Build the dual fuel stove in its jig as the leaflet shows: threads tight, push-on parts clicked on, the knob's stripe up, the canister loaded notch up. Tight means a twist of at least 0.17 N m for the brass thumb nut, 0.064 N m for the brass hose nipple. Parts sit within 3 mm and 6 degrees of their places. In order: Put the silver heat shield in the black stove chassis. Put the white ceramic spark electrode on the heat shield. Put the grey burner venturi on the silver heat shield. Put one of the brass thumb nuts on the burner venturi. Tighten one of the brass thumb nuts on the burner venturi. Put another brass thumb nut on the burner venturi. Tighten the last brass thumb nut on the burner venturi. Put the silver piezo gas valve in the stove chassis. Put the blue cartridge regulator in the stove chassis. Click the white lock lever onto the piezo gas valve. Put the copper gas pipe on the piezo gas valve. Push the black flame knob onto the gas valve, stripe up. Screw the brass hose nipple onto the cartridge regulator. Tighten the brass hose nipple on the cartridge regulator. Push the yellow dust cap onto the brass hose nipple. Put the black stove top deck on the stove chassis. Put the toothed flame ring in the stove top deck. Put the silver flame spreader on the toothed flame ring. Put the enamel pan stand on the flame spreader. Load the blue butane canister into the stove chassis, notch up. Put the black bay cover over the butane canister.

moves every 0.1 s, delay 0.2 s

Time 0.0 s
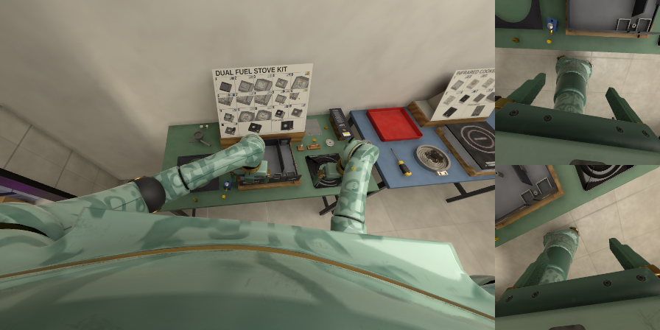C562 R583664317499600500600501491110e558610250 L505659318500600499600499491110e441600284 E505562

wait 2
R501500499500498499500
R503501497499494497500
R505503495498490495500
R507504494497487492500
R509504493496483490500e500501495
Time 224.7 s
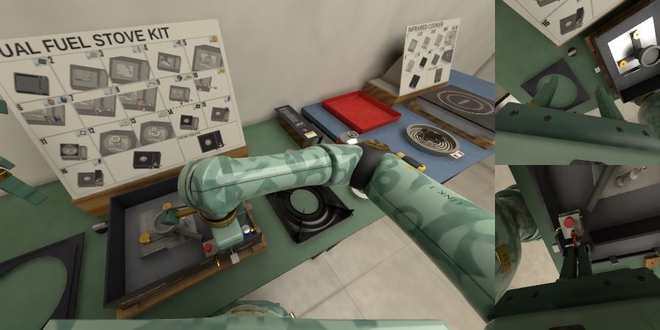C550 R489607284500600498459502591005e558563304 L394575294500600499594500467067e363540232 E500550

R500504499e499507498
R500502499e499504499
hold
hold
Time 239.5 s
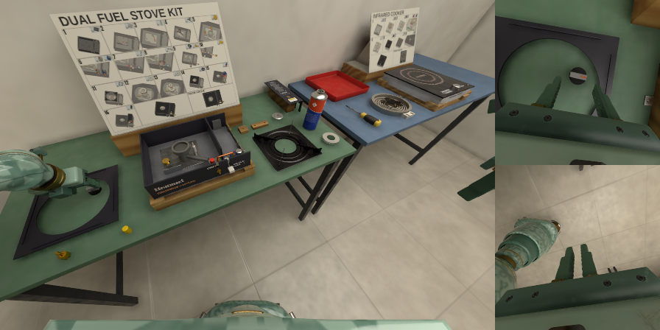C550 R609574295501600499594500534014e641535232 L367626330485592536593501536057e365540247 E500550

L500499500498504501476
L501499500495508502500
L502498501491514503500
L502497502488520505500
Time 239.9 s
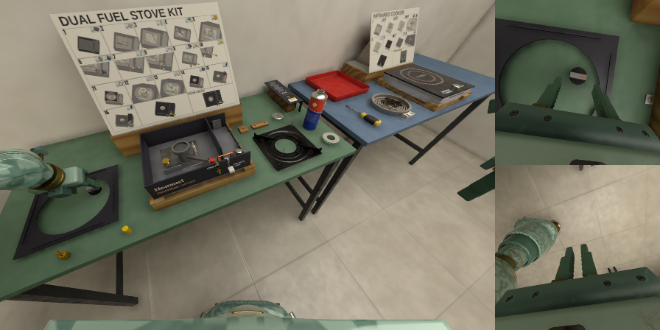C550 R609574295501600499594500534014e641535232 L366626330485593535595503532040e365540247 E500550

L502497502486524506500
L502497502485527506500
L502497502484528507500
L502498502484527507500
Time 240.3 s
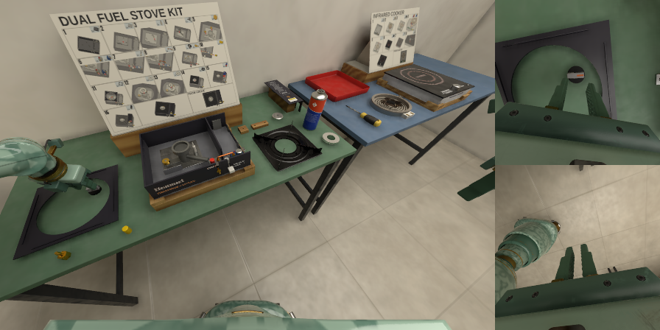C550 R609574295501600499594500534014e641535232 L367625331487597522599513502033e367540252 E500550

L502498502484527507500
L501499503485527507500e512496526
L501499503485527507500
L501499503484527507500
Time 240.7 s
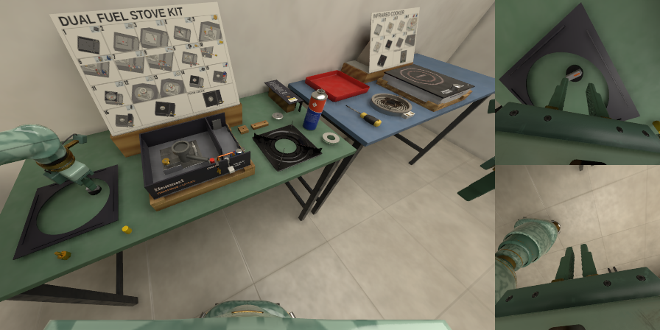C550 R609574295501600499594500534014e641535232 L368624332483598505590517459033e370539262 E500550

L501499503484527507500
L500499504484527507500
L500499504486525506500
L500498504487523506500
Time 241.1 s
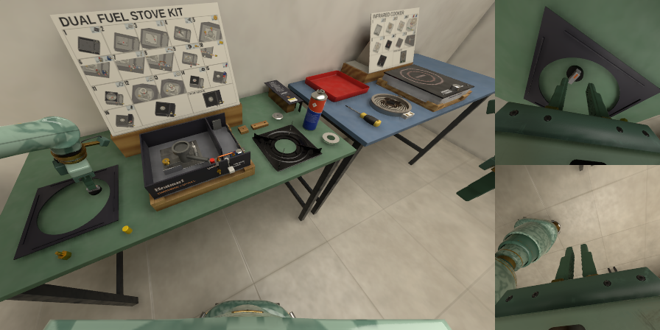C550 R609575295501600499594500534014e641535232 L368624333473596492564511424033e376539272 E500550

L499498503490517505500
L500499501494511503500
L500500500497506501500
hold
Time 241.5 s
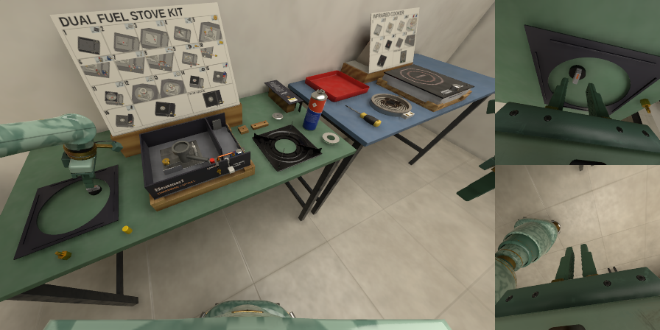C550 R608575295501600499594500534014e641535232 L368624335463592485539500408033e380540278 E500550

hold
hold
L498503500
L497506499
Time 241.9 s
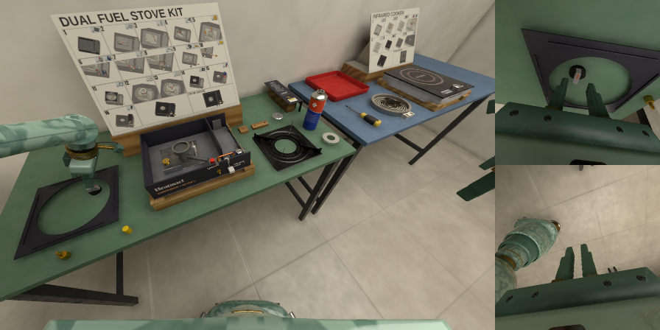C550 R609575295501600499594500534014e641535232 L368624335462591485536499407033e381541279 E500550

L495512498
L493515498
L493516498
L494514498
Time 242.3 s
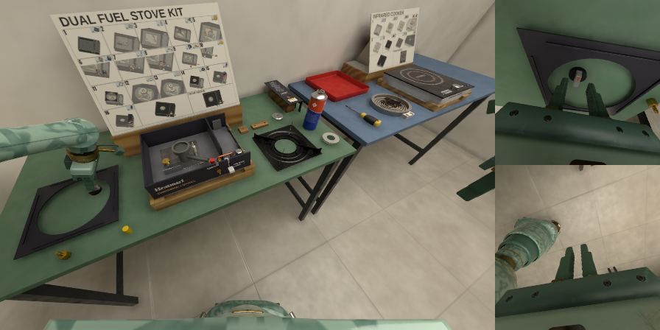C550 R609575295501600499594500534014e641535232 L367628334462591485536499407033e381542279 E500550

L496509498
L498505498
hold
hold
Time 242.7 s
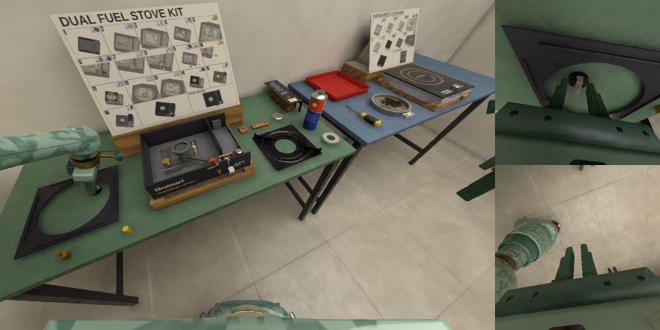C550 R609575295501600499594500534014e641535232 L365633334463591485536499407033e382546280 E500550

hold
L500500500500500501466
hold
hold
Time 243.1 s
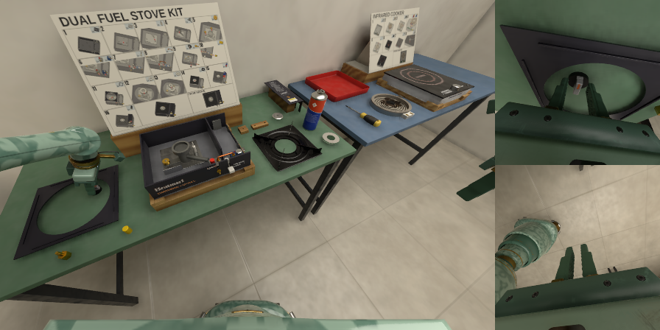C550 R609575295501600499594500534014e641535232 L364633334462591485536499407025e382546280 E500550

hold
hold
L500498500
L500496500
